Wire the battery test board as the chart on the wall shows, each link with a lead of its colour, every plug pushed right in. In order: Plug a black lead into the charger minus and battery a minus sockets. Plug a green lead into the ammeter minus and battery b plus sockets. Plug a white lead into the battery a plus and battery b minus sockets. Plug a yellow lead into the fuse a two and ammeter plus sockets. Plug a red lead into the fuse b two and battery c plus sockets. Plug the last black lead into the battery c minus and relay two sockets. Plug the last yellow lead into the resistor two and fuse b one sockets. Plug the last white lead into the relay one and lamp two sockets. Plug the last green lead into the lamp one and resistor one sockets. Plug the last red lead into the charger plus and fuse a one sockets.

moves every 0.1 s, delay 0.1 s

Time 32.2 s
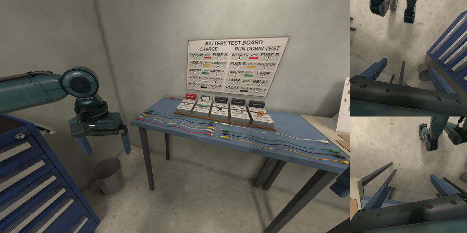C528 R601563285501600500400501495110e630519217 L450567317500600500400500496110e386524278 E497529

hold
R500498500 L500498500
R500492500e500492500 L500492500e500492500
R500484500e500483500 L500483500e500483500
R500477500e500477500 L500476500e500477500
R500472500e500478501 L500473500e501476500
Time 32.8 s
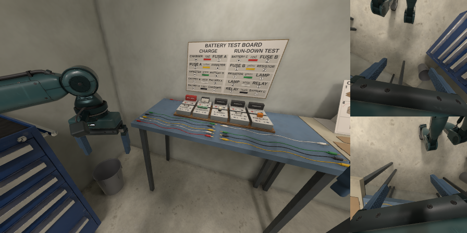C528 R601563285501600500400501495110e630520217 L450567317500600500400500496110e386525278 E497529

R500475500e500479501 L500476500e501478500
R500479500e500480500 L500479500e500480500
R500481500e500480500 L500481500e500480500
R500480500e500480500 L500480500e500480500
R500481500e500480500 L500481500e500480500
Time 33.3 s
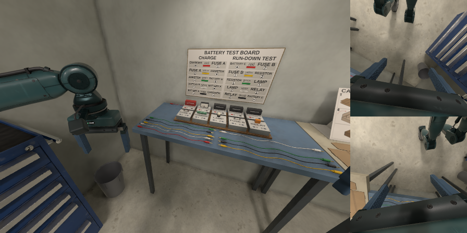C528 R601561285501600500400501495110e630520218 L450565317500600500400500496110e386524278 E497529

R500481500e500480500 L500481500e500480500
R500483500e500480500 L500483500e500481500
R500488500e500482499 L500488500e499484500
hold
hold
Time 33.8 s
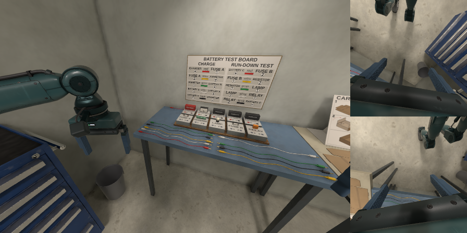C528 R601563285501600500400501495110e630520217 L450567317500600500400500496110e386524278 E497529

hold
hold
hold
hold
L500500502501500500500
L501500505503500499500
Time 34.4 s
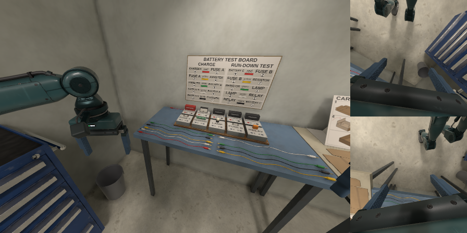C528 R601563285501600500400501495110e630519217 L450567317500600500400500496110e386524278 E497529

L502500509505500498500
L502500514508501498500
L503500519510501497500e498499497
L503499523513502497500e497498496
L504497527515503496500e497499496
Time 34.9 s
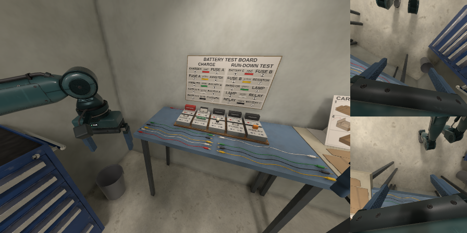C528 R601563285501600500400501495110e630519217 L451567323503599511400504497110e386524277 E497529

L504496531518504496500e496500495
L505492534520505496500e496500495
L506487536522506496500e495500494
L507483536524508497500e495500494
L508479536527510498500e495502494
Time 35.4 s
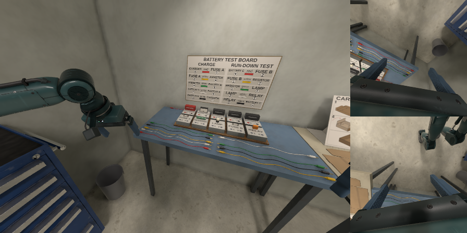C528 R601563285501600500400501495110e630519217 L453564340512590542401510507110e384524275 E497529

L510473535529513499500e495500493
L513468532530516500500e494500492
L516463526532518501500e495502493
L520461518533520503500e495502493
L523460510534522505500e495502493
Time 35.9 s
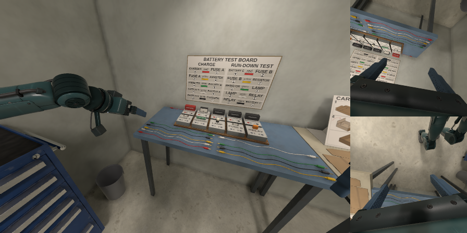C528 R601563285501600500400501495110e630519217 L459549357529558576406501535110e382524272 E497529

L528459500534524508500e495500493
L531462489534526510500e496500493
L534467479535528512500e496502494
L535475468535530514500e495502493
L535484458534532516500e496501494
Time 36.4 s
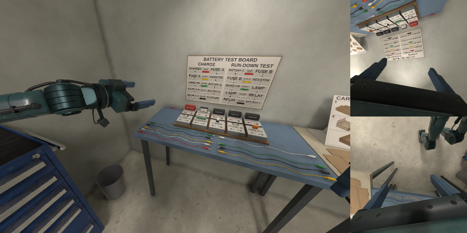C528 R601563285501600500400501495110e630519217 L474529356561514578433456560110e379524268 E497529

L533495449534533518500e497500494
L529507443534534520500e496502494
L523519438534535523500e497502495
L515533437533535525500e498500496
L505543438533536527500e498500496
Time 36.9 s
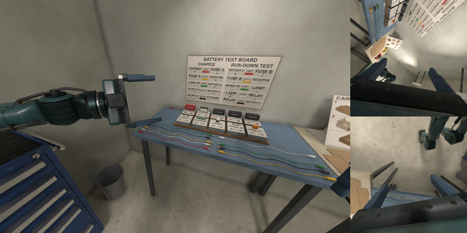C528 R601563285501600500400501495110e630519217 L490529329594506535491409540110e378525265 E497529

L494551443532536528500
L482558449531537529500
L471561457530537530500
L460560468527536531500
L451558477524535531500
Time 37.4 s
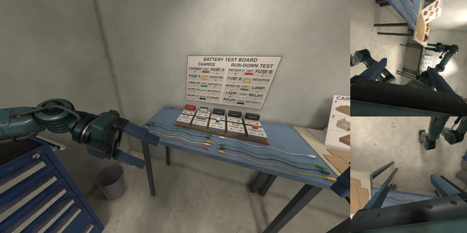C528 R601563285501600500400501495110e630519217 L485556300586549487544415470110e377524263 E497529

L445551486521533531500e500500501
L440543494518531531500
L436535500515529532500
L435525505512527531500
L436516509510525530500
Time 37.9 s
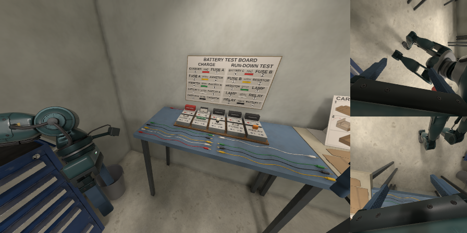C528 R601563285501600500400501495110e630519217 L456582293533591477544463418110e376524263 E497529

L439508511508521529500
L444502511506518528500
L449496511504515527500e501500502
L454491511503513525500
L460488510502511522500
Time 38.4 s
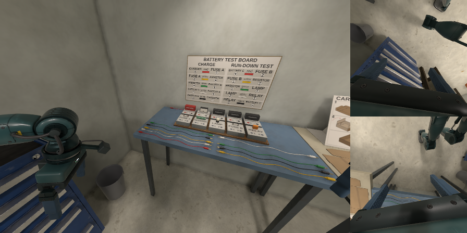C528 R601563285501600500400501495110e630519217 L425585298476596487521492403110e377523262 E497529

L466486508502509519500
L472486507501507517500
L477487505501505515500e501500502
L482488504501503512500e501501502
L486491503500502509500e500501501
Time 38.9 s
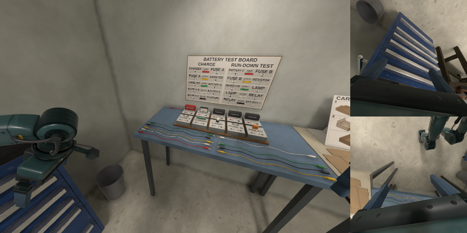C528 R601563285501600500400501495110e630519217 L407579302444583495507499400110e377522262 E497529

L490493502500502507500e500499500
L495496501e500500500
hold
hold
hold
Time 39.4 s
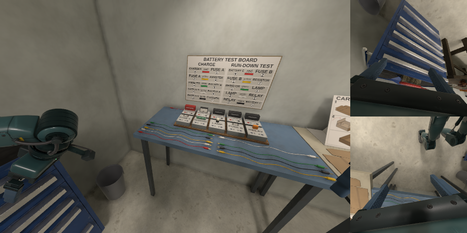C528 R601563285501600500400501495110e630519217 L403576303436577497504500400110e377522262 E497529

B502500499
B509498494
B520496487
B531494480
B540492475
B549490469
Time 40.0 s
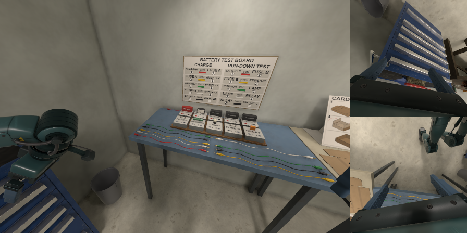C528 R601563285501600500400501495110e630519217 L403576303436577497504500400110e377522262 E497529

B556488464
B561487461
L500500500 B565485458
B568485457
B568485457
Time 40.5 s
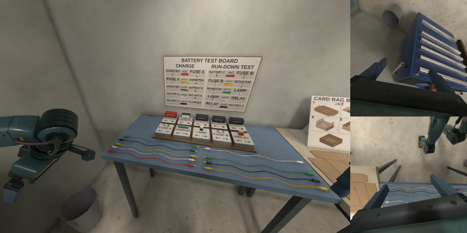C528 R601563285501600500400501495110e630519219 L403576303436577497505500400110e378522268 E497529

R500500500 B566485457
B562486459
B559487462
B552489467
B545491472
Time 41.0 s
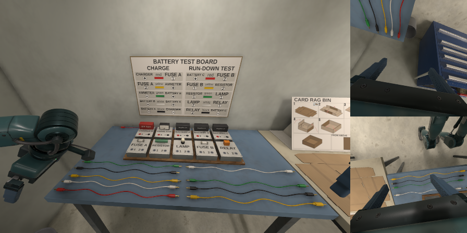C528 R601563285501600500400501495110e630519217 L403576303436577497505500400110e377522262 E497529

B537492476
B527494482
B516497489
hold
hold
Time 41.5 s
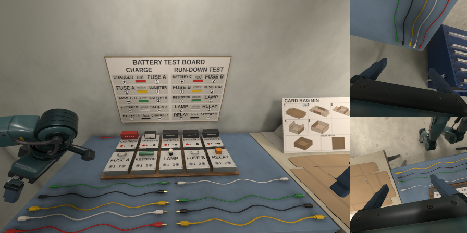C529 R601563285501600500400501495110e630519217 L403576303436577497505500400110e376522262 E497529

hold
hold
hold
hold
hold
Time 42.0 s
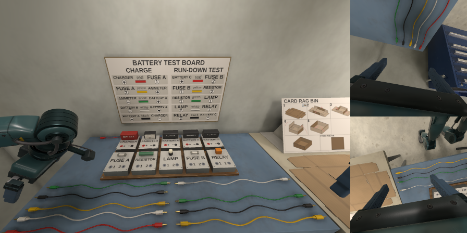C528 R601563285501600500400501495110e630519217 L403576303436577497505500400110e377522262 E497529

E502508
E507525
E511539
E511539
hold
hold
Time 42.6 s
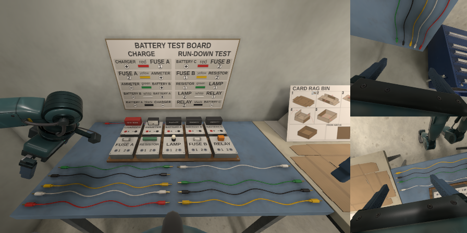C535 R603560282501600500400501499110e629516214 L405573307436577499501500400110e378520267 E499536

hold
hold
hold
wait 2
R500500500500500500485 L500500500500500500485
hold
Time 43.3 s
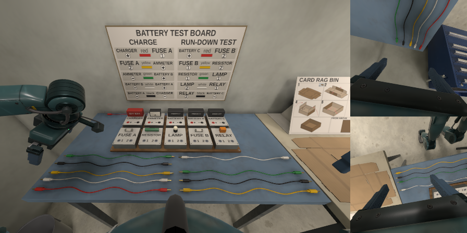C538 R603559282501600500400501500110e629515213 L406572309436577500500500400109e378519269 E500538

hold
hold
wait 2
R500500500500500500486 L500500500500500500486
hold
hold
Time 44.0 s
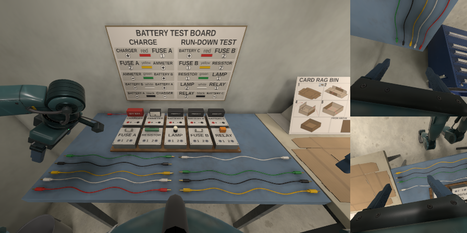C538 R603559282501600500400501500095e629515213 L406572309436577500500500400093e378519269 E500538

hold
hold
hold
R500500500500500500485 L500500500500500500485
hold
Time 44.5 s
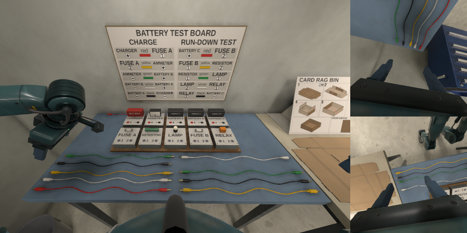C538 R603559282501600500400501500081e629515213 L406572309436577500500500400081e378519269 E500538

hold
hold
hold
hold
R500500500500500500485 L500500500500500500485
hold
